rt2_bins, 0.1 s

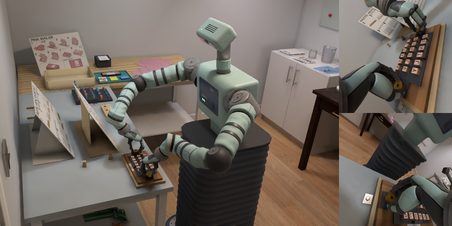R 422 -93 49, 0 -1 -100, -88 48 -1, 18, tips 11 25 104, 21 56 105, 5 54 105. L 419 105 46, 0 1 -100, -87 49 1, 18, tips 13 -24 104, 20 -55 105, 5 -55 105. Base. Camera 849 1286 970, -36 -82 -44, -93 37 5

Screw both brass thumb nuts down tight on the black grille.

0 128 128 127 127 128 91 246 128 128 128 128 128 128 128 128 128 128 129 128 129 129 91 244 128 128 128 128 128 128 128 128 128 128 128 128
